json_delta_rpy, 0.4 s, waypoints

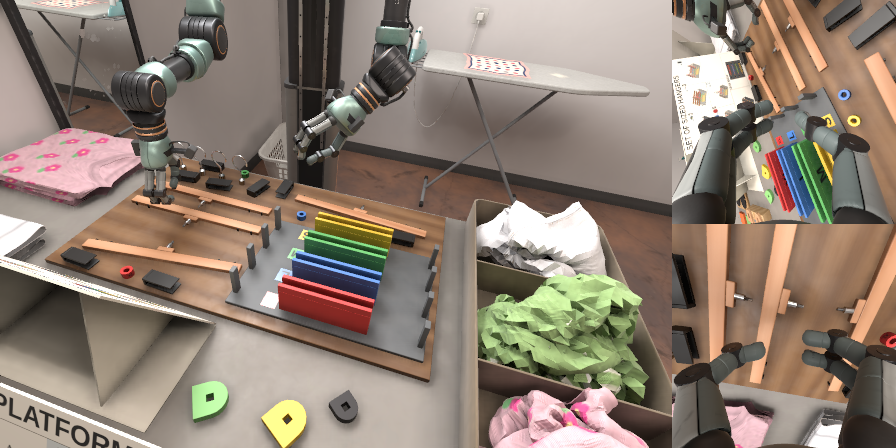R 557 -219 905, 0 0 -100, 99 13 0, 36, tips 0 -27 129, 12 26 130, -12 26 130. L 513 89 1026, 31 -65 -69, -51 50 -70, 23, tips 0 21 145, 12 -20 146, -12 -20 146. Base. Camera 1167 208 1397, -76 -5 -64, -12 99 6

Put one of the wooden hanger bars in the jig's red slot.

{"right": {"position": {"x": -1.5, "y": -0.5, "z": 0.9}, "rotation": {"roll": 0.0, "pitch": -0.1, "yaw": 0.0}, "thumb": {"thumb_x": 0.0, "thumb_y": -0.3, "thumb_z": -0.1}, "index": {"index_x": 0.0, "index_y": 0.6, "index_z": 0.2}, "middle": {"middle_x": 0.0, "middle_y": 0.6, "middle_z": 0.2}}, "left": {"position": {"x": -1.5, "y": -0.6, "z": 1.0}, "rotation": {"roll": 0.0, "pitch": -0.1, "yaw": 0.0}, "thumb": {"thumb_x": 0.0, "thumb_y": 0.3, "thumb_z": 0.1}, "index": {"index_x": 0.0, "index_y": -0.4, "index_z": 0.1}, "middle": {"middle_x": 0.0, "middle_y": -0.4, "middle_z": 0.1}}, "base": {"forward": 49.7, "left": 14.2, "turn_left": -2.9}}
